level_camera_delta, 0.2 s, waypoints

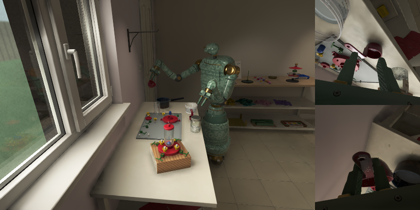R -84 470 1996, -44 82 -36, 78 55 30, 20. L 373 604 1517, -52 82 -23, 55 11 -83, 36. Base. Camera 1525, -1 37 93, 100 4 0

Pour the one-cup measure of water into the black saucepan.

R500499499500500500480 L500500499500500500500 B500548514
